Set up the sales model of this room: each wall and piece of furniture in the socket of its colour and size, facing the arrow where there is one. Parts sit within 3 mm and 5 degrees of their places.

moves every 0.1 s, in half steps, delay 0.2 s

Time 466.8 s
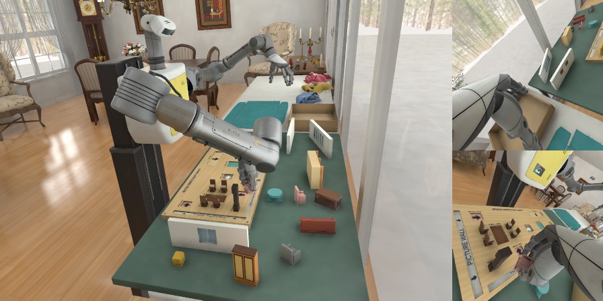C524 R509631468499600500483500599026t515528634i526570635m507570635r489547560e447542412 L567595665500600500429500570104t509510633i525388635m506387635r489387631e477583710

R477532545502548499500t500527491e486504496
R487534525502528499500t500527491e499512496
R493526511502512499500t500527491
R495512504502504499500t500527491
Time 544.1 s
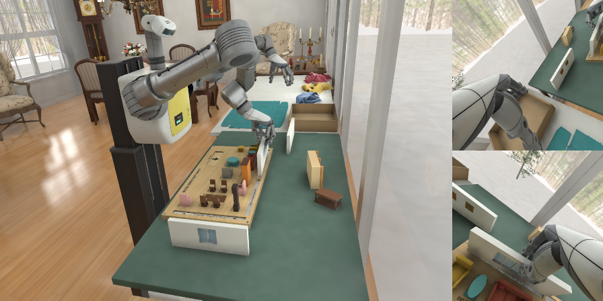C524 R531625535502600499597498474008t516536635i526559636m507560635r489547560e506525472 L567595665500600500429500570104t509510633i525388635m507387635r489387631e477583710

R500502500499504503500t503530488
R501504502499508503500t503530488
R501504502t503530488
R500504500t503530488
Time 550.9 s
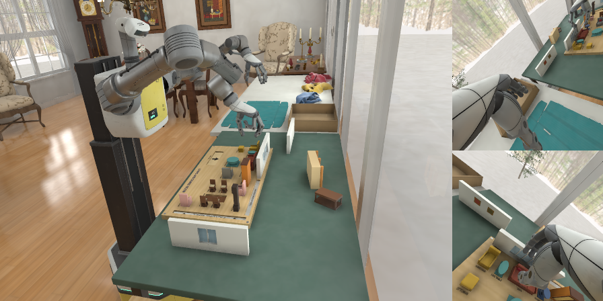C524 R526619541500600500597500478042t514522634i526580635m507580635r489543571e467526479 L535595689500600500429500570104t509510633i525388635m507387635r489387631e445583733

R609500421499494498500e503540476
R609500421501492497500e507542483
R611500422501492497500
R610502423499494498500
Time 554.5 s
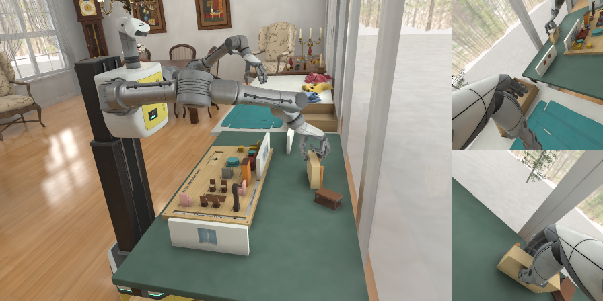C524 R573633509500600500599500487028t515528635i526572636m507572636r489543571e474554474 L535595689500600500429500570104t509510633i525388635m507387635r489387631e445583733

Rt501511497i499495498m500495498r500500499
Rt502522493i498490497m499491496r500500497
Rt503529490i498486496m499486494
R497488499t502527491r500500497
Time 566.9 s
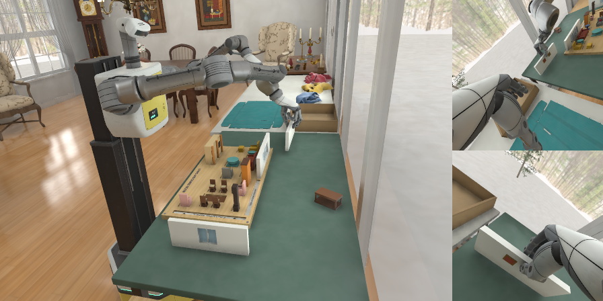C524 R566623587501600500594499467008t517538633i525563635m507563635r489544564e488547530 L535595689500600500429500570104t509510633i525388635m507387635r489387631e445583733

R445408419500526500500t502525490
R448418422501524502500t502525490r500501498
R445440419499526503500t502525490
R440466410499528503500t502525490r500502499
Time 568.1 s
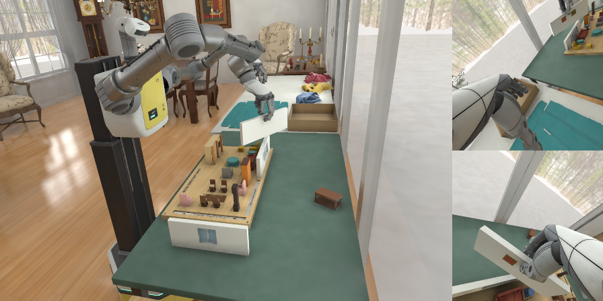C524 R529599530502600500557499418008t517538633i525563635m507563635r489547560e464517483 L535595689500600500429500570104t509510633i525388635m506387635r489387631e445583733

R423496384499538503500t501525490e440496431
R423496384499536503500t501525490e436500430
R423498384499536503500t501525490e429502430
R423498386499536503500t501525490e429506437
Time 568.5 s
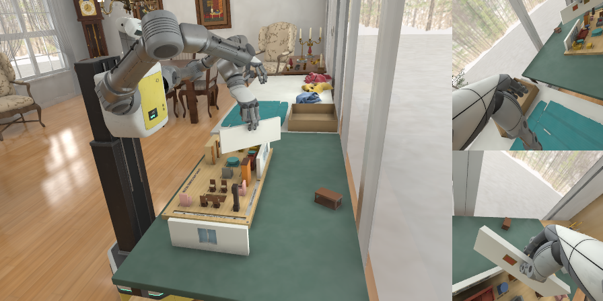C524 R513599506501600499534499406008t517538633i525563635m507563635r489547560e450515467 L535595689500600500429500570104t509510633i525388635m507387635r489387631e445583733

R423498386498536501500t501525490e423510439
R421498387498536501500t501525490e418514442
R421498385499538503500t501525490e415518445
R423498384499538503500t501525490e414520450
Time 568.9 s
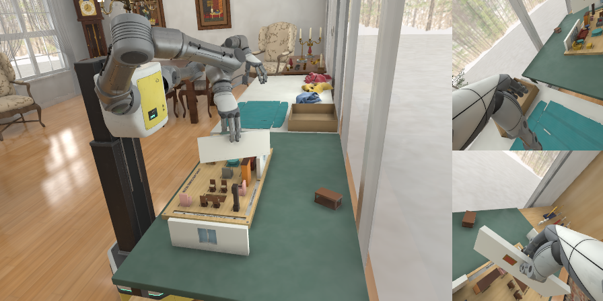C524 R497599482501600499509499400008t517538633i525563635m507563635r489547560e433517453 L535595689500600500429500570104t509510633i525388635m507387635r489387631e445583733

R430504394498534501500t500525490e424522459
R440514410498528501500t500525490e438522470
R456536436499520503500t500525490
R473562462498512501500t500525490
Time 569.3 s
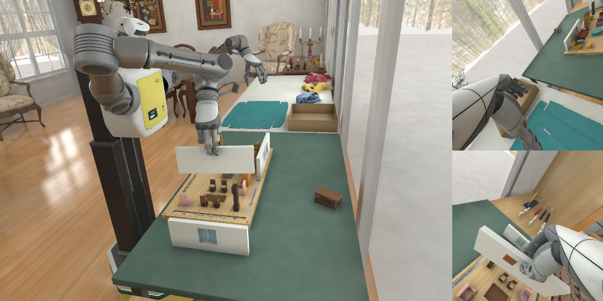C524 R482600460501600499483499401008t517538633i525563635m507563635r489547560e415522444 L535595689500600500429500570104t509510633i525388635m507387635r489387631e445583733

R487586479498506501500t500525490
R490602489498504501500t500525490
R491590492t500525490
R492562496500502500500t500525490
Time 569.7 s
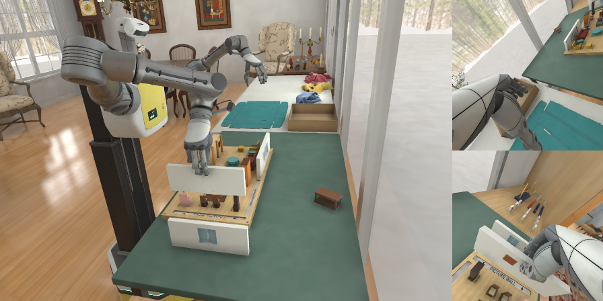C524 R477615452499600498475498403008t517538633i525563635m507563635r489547560e417528441 L535595689500600500429500570104t509510633i525388635m507387635r489387631e445583733

R495528497t500525490
R497508499t500525490
Rt500525490
Rt500525490
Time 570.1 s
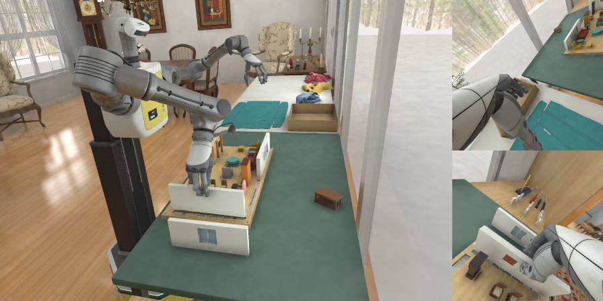C524 R477627451499600498474498403008t517538633i525563635m507563635r489547560e421532441 L535595689500600500429500570104t509510633i525388635m507387635r489387631e445583733

Rt500524490
Rt499524490
Rt499524490
R498498501t499524490
Rt499524490
R498498501t499524490
Rt499524490
Rt499524490
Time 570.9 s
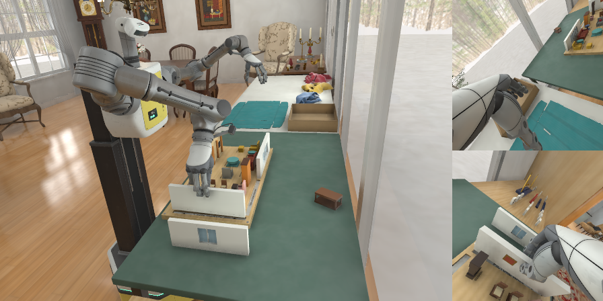C524 R477627451499600498474498403008t517538633i525563635m507562635r489547560e421532441 L535595689500600500429500570104t509510633i525388635m507387635r489387631e445583733

Rt499524490
R500500500501498504500t499524490
R500502500500496506500t499524490
R500504500499496504500t499524490
R497504499t499524490e510496505
R497506499t499524491
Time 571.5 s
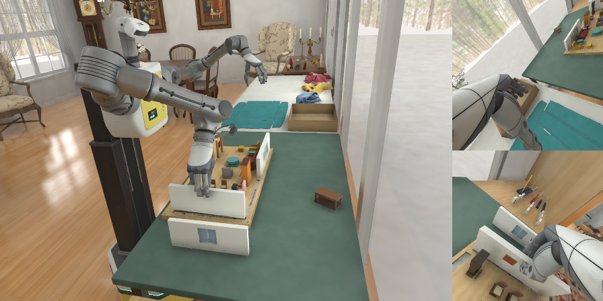C524 R477627451496600498476497403008t517538633i525563635m507562635r489547560e422532441 L535595689500600500429500570104t509510633i525388635m506387635r489387631e445583733

R498508501t498524491
R500508500t498524490
R501504497t498524490
R499504498499500496500t498524490
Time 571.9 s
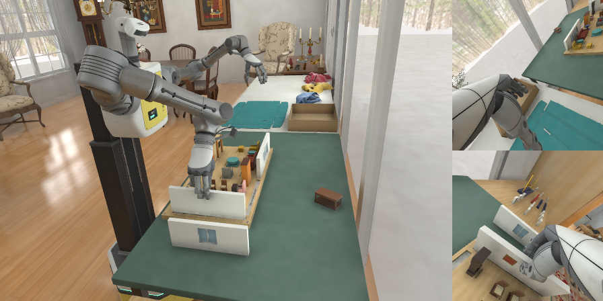C524 R477629451496600498476497403009t517538634i525563635m507562635r489547560e424532442 L535595689500600500429500570104t509510633i525388635m507387635r489387631e445583733

R494506502498500494500t498524490
R494506502t498524490
R496502499501500497500t498524490
R497500499t498524491
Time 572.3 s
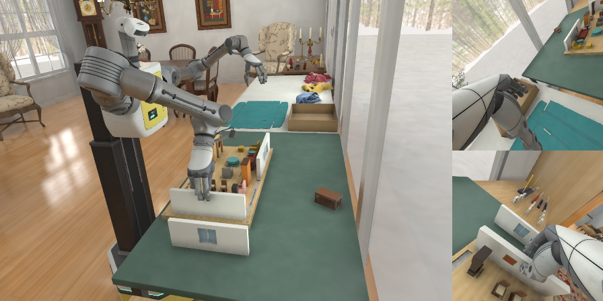C524 R477631452499600497476497403008t517538633i525563635m507563635r489547560e424533441 L535595689500600500429500570104t509510633i525388635m507387635r489387631e445583733

Rt498524491
Rt498524491
R498502501t498515495i499492497m500493497
Rt500503499i500499499m500499499
R497500499t500499500i500501500m500501500
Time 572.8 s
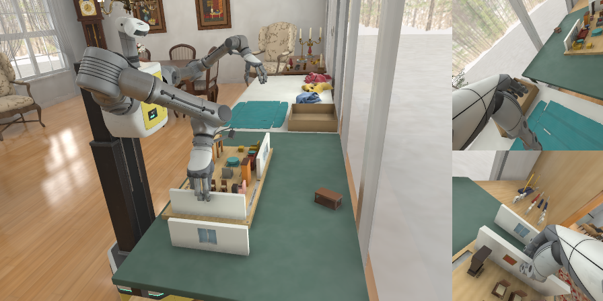C524 R477631452499600498476498403009t517538634i525563635m507563635r489547560e423533441 L535595689500600500429500570104t509510633i525388635m507387635r489387631e445583733

hold
Ri500501500m500501500
Rt500500499
Rt499496500i500504500m500504500
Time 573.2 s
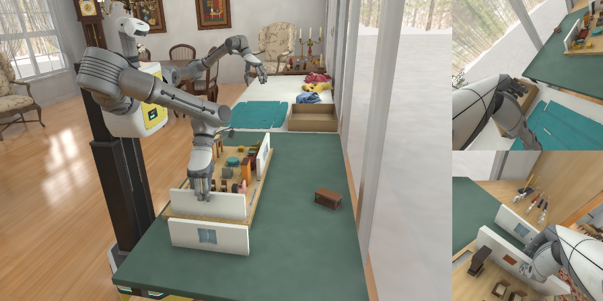C524 R477631451499600498476498403012t516536634i525565635m507564635r489547560e423533441 L535595689500600500429500570104t509510633i525388635m507387635r489387631e445583733

Rt499492500i500507500m500508500r500498504
R498494501t499494500m500507500r500497507
R498482501t499497500r500497507
R499466496r500499506
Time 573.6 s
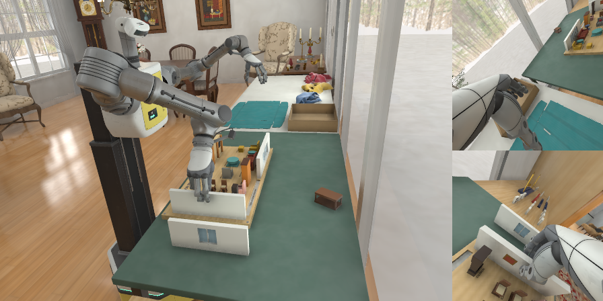C524 R477631452499600498476498403023t515531634i525570635m507570635r489545563e423532441 L535595689500600500429500570104t509510633i525388635m507387635r489387631e445583733

R499450490r500500504
R498446475r500500503
R500458454
R502480428502502499500
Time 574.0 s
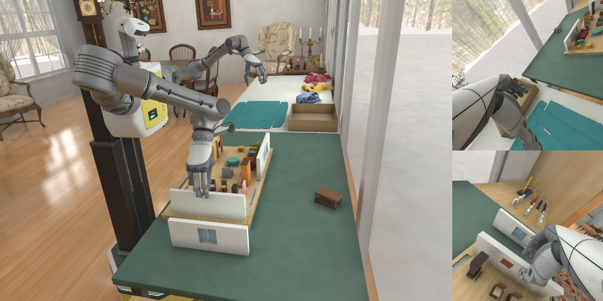C524 R477623450499600498476498403027t515529634i525572635m507573635r489544570e417530440 L535595689500600500429500570104t509510633i525388635m507387635r489387631e445583733

R505502404
R506516393502502499500e478514490
R504524396e489514493
R502528415499502498500e498514494
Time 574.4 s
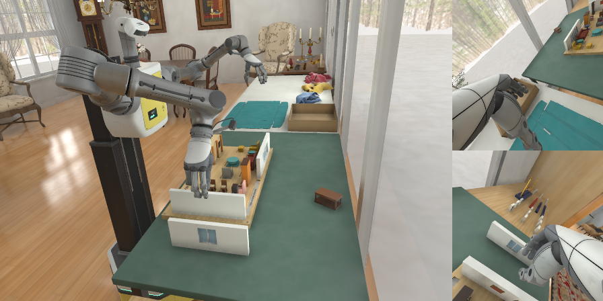C524 R478620434499600499475499403027t515529634i525572635m507573635r489543571e410532438 L535595689500600500429500570104t509510633i525388635m506387635r489387631e445583733

R499526446
R500520473499500498500
hold
hold
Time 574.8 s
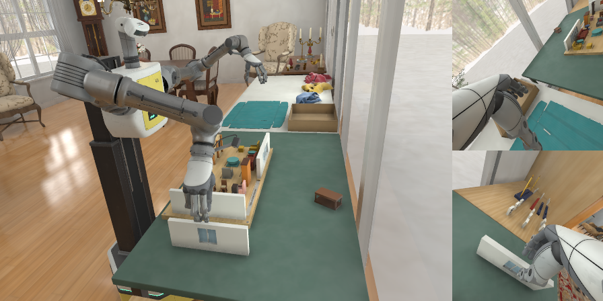C524 R479625418499600500474500403027t515529634i525572635m507573635r489543571e409534437 L535595689500600500429500570104t509510633i525388635m507387635r489387631e445583733

hold
hold
R497512499
R497524499
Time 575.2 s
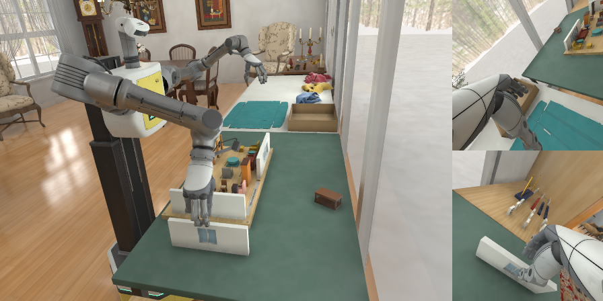C524 R479626418500600500474500403027t515529634i525572635m507573635r489543571e409534437 L535595689500600500429500570104t509510633i525388635m507387635r489387631e445583733

R499528498
R500526500
R498516501
hold
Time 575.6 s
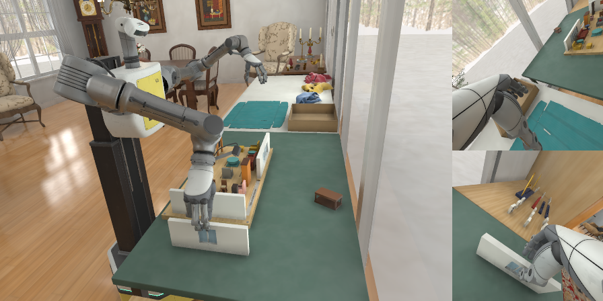C524 R479631418500600500474500403027t515529634i525572635m507573635r489543571e412536437 L535595689500600500429500570104t509510633i525388635m507387635r489387631e445583733

hold
Ri500499500m500499500
Rt501504500i500496500m500496500
hold
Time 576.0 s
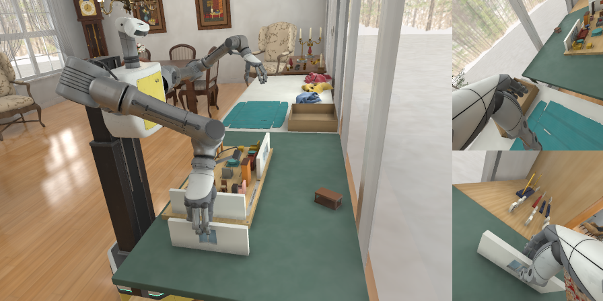C524 R479632418500600500474500403026t515529634i525572635m507572635r489543571e412536437 L535595689500600500429500570104t509510633i525388635m506387635r489387631e445583733

Ri500496500m500496500
Rt500503500i500496500m500496500
Ri500496500m500496500
Rt500503500i500496500m500496500
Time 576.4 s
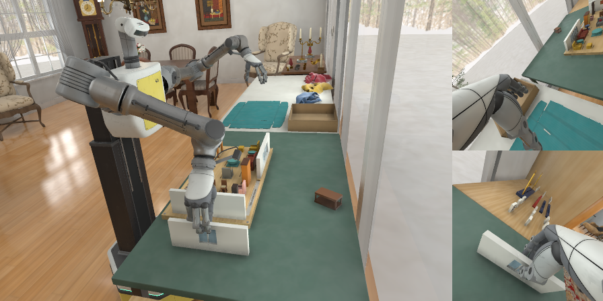C524 R479632418500600500474500403018t516533634i525567635m507567635r489543571e412536437 L535595689500600500429500570104t509510633i525388635m507387635r489387631e445583733

Rt500503500i500495500m500496500
Ri500495500m500496500
Rt500499500i500499500m499500500
Rt501510497i499496498m499497498r500500499
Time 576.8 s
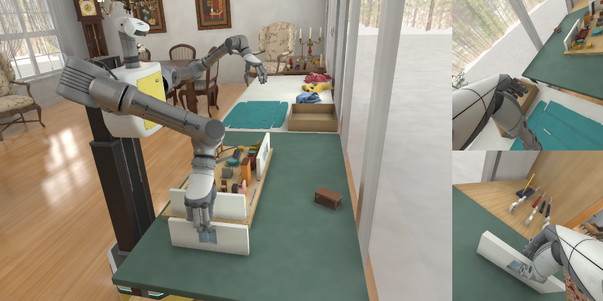C524 R479632418500600500474500403012t516535634i526562636m507563635r489543571e412536437 L535595689500600500429500570104t509510633i525388635m507387635r489387631e445583733

Rt502521493i498492496m499492496r500500497
R498496501t503528489i498487495m500488494
R498482501t503526490r500500497
R502462506500496500500t502525490i497486495m499487494r500500497
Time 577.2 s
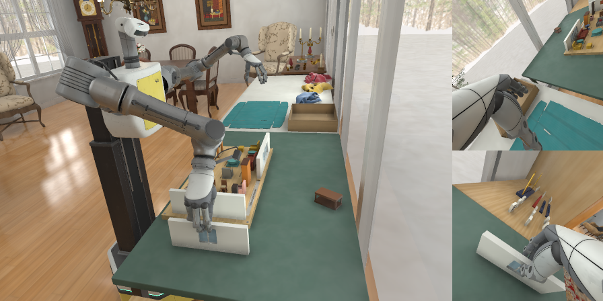C524 R479632418500600500474500403009t516538633i526562635m507563635r489543568e412536437 L535595689500600500429500570104t509510633i525388635m507387635r489387631e445583733

R511434522500482500500t502525490r500500497
R522408541500468500500t502525490r500500497
R531394557500458500500t502526489r500501497
R537394564498452501500t502526489m500488494r500501497e480466511
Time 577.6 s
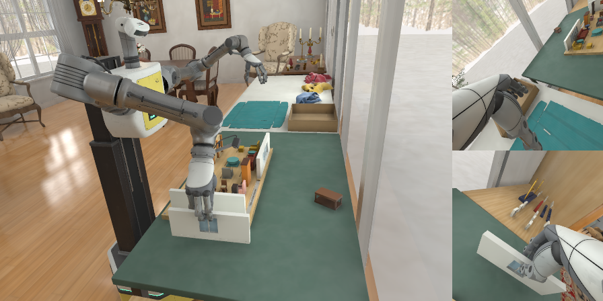C524 R482620422500600500487500401008t516537634i525562635m506562635r489543565e407533437 L535595688500600500429500570104t509510633i525388635m506387635r489387631e445583733

R536412560498452501500t502526489r500501497e487470511
R533432557500454500500t502525489r500501498e490480507
R535460562502450499500t502525489e497488505
R542480573502442499500t502525490r500502499
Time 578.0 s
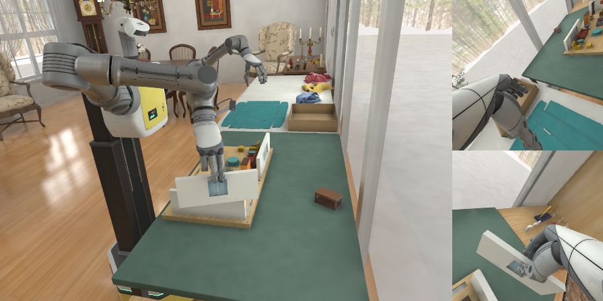C524 R491600437500600499526499403008t516538633i525562635m507562635r489545561e403527439 L535595689500600500429500570104t509510633i525388635m507387635r489387631e445583733

R550490585500434500500t502525490
R555494592499430498500t502525490
R555496594501426497500t502525490
R553500592502426499500t502525490e530496507
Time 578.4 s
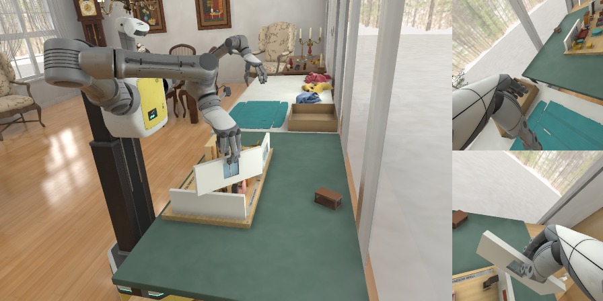C524 R502598455500600498568498427008t516538633i525562635m507562635r489547560e406525440 L535595689500600500429500570104t509510633i525388635m507387635r489387631e445583733

R548510585501432497500t502525490e536498507
R543524576501440497500t502525490e542506505
R532548555504456499500t502525490e540516502
R519572532504474499500t502525490e538520500
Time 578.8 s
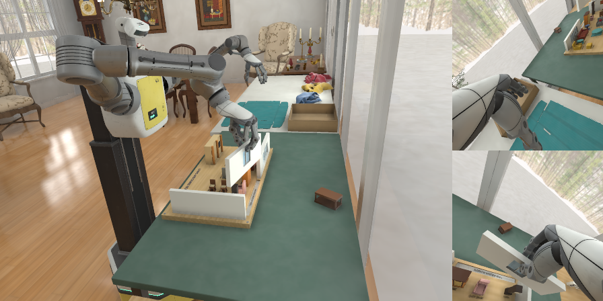C524 R512601472501600498594498467008t516538633i525562635m507562635r489547560e413525441 L535595689500600500429500570104t509510633i525388635m507387635r489387631e445583733

R506594513502488499500t502525490
R499602503t502525490
R497584497t502525490
R497554497501500497500t502525490
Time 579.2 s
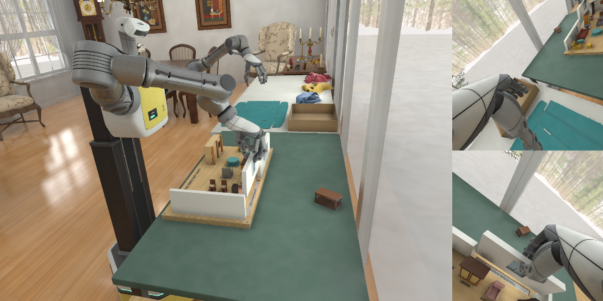C524 R514621475501600499597499475008t516538633i525562635m507562635r489547560e422530442 L535595689500600500429500570104t509510633i525388635m507387635r489387631e445583733

R496524499t502525490
Rt501525490
R498498501t501525490
Rt501525490
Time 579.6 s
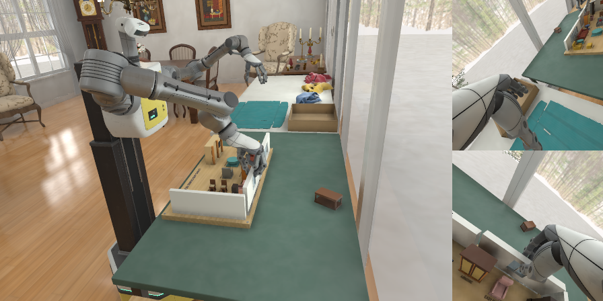C524 R514626475502600499597498475008t516538633i525562635m507562635r489547560e424533441 L535595689500600500429500570104t509510633i525388635m507387635r489387631e445583733

Rt501525490
R498500501498500501500t501525490
R499504503496500499500t501525490
R499506503t501525490
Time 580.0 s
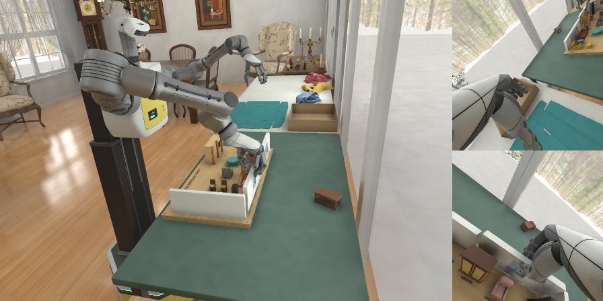C524 R514626475502600498597498475008t516538633i525562635m507562635r489547560e424533441 L535595689500600500429500570104t509510633i525388635m507387635r489387631e445583733

R498508501t501525490
R497508499t501525490
R498506501t501525490
R498504501502500499500t501525490
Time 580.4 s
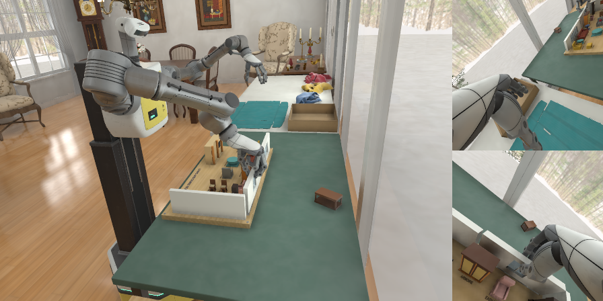C524 R515628476502600497597497475008t516538633i525562635m507562635r489547560e426534441 L535595689500600500429500570104t509510633i525388635m507387635r489387631e445583733

R497506497504498499500t501525490
R496506495506500498500t501525490
R497504497t501525490
Rt501525490
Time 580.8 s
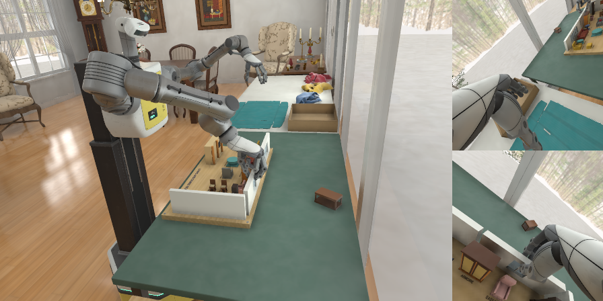C524 R514629475503600499597497475008t516537633i525562635m507562635r489547560e425535441 L535595689500600500429500570104t509510633i525388635m507387635r489387631e445583733

Rt501525490
Rt501525490
R497498499t501525490
Rt501525490
Rt501525490
Rt501525490
Rt500522492i499489495m499490495
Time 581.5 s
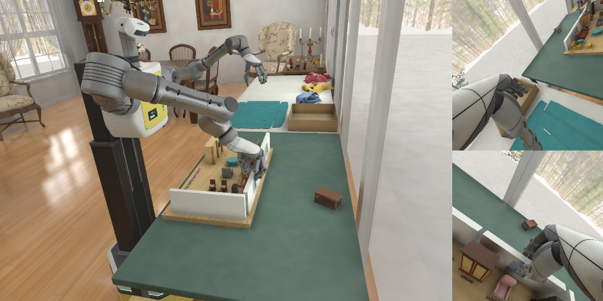C524 R515629475503600500597497475010t516537633i526562635m507562635r489547560e425535441 L535595689500600500429500570104t509510633i525388635m507387635r489387631e445583733

R498500501t500509497i500495498m499496498
Rt500500499i499500500m500501500
Rt500499500i499501500
hold
Rt500499500i500501500m500501500
Rt500499500i500502500m500502500
Rt499495500i500508500m500507500r500499502
R499498498t499492500i500510500m500510500r500498505
R508490498500502500500t498489500i500511500m500512500r500499506
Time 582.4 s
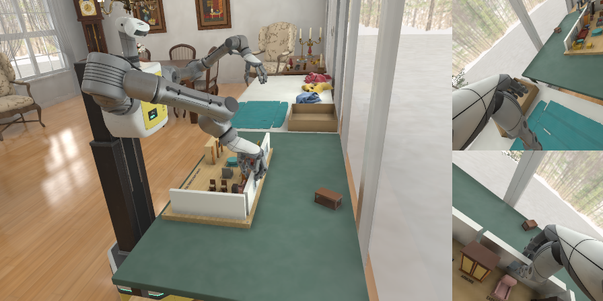C524 R515629475503600500597497475017t516533634i525566635m507566635r489546561e425535441 L535595689500600500429500570104t509510633i525388635m507387635r489387631e445583733

R520480496500506500500t498489500i501511500m500511500r500499506
R539466492500512500500t498489500i501511500m499511500r500499505
R559458487500516500500t498489500i500511500m499511500r500498504
R577472484500520500500t498489500i500511500m500511500r500499503
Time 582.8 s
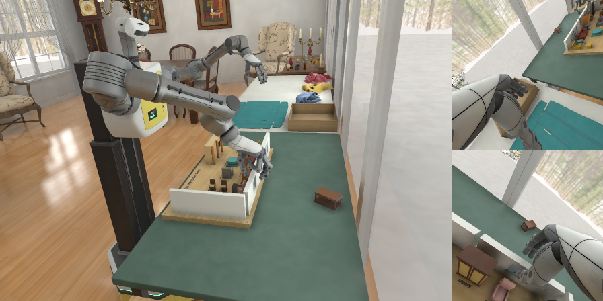C524 R519626474503600500595497470045t514520634i526581635m507581635r489544568e428534442 L535595689500600500429500570104t509510633i525388635m507387635r489387631e445583733

R591496481500524500500t498489500i500511500m500511500
R604520477500528500500t498489500i500511500m500511500e598520548
R614532476500530500500t498489500i500510500m500511500
R618536475498532501500i500508500
